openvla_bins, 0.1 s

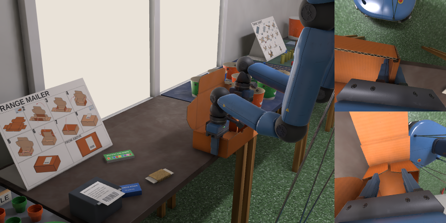R 308 21 1751, -8 96 26, 82 21 -54, 61. L 191 153 1583, -3 93 37, -59 28 -75, 13. Base. Camera 1513, 1 -93 -37

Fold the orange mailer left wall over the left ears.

128 128 128 128 128 128 168 128 127 127 128 128 128 76 128 128 128
